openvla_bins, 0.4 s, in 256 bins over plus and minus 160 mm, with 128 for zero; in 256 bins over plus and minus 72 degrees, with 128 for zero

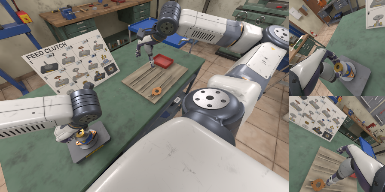R 4 -184 552, 0 62 78, -62 -62 49, 96, tips 15 -12 123, 23 106 124, 6 106 125, -10 40 66, -21 39 60. L -260 147 440, 0 62 79, 99 -11 9, 29, tips 14 -24 124, 24 -68 125, 6 -68 125, -10 -43 56, -22 -42 51. Base. Camera 550, 0 -62 -78

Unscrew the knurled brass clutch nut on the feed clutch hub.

128 128 128 128 128 128 255 128 128 128 128 128 128 128 128 128 128 128 128 128 128 128 128 128 128 129 121 120 82 125 142 131 129 120 130 128 121 130 128 128 128 128 128 128 128 128 128
